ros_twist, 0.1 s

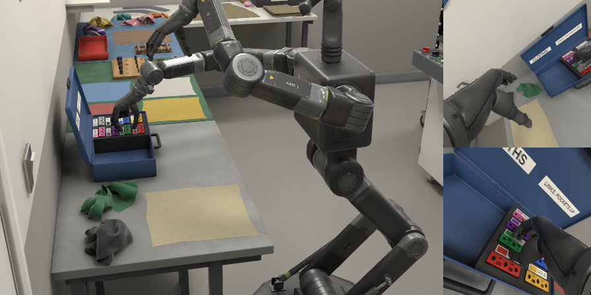R 640 -370 927, -1 0 -100, 100 1 -1, 33, tips 15 23 125, 24 70 125, 6 72 125, -10 40 65, -22 39 59. L 499 -74 1282, 0 0 -100, -100 0 0, 96, tips 15 12 123, 21 -106 124, 4 -106 125, -13 -107 122, -28 -104 102. Base. Camera 680 1653 1808, -17 -88 -44, -98 20 -1

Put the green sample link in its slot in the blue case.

right_twist: {linear: {x: 0.000, y: 0.000, z: 0.034}, angular: {x: 0.00, y: 0.00, z: 0.00}}
right_gripper: {position: 0.032}
right_thumb: {thumb_x: 0.000, thumb_y: 0.000, thumb_z: 0.000}
right_index: {index_x: 0.000, index_y: 0.000, index_z: 0.000}
right_middle: {middle_x: 0.002, middle_y: -0.010, middle_z: -0.002}
right_ring: {ring_x: 0.000, ring_y: 0.000, ring_z: 0.000}
right_little: {little_x: 0.000, little_y: 0.000, little_z: 0.000}
left_twist: {linear: {x: 0.000, y: 0.000, z: 0.000}, angular: {x: 0.00, y: 0.00, z: 0.00}}
left_gripper: {position: 0.096}
left_thumb: {thumb_x: 0.000, thumb_y: 0.000, thumb_z: 0.000}
left_index: {index_x: 0.000, index_y: 0.000, index_z: 0.000}
left_middle: {middle_x: 0.000, middle_y: 0.000, middle_z: 0.000}
left_ring: {ring_x: 0.000, ring_y: 0.000, ring_z: 0.000}
left_little: {little_x: 0.000, little_y: 0.000, little_z: 0.000}
cmd_vel: {linear: {x: 0.000, y: 0.000}, angular: {z: 0.00}}
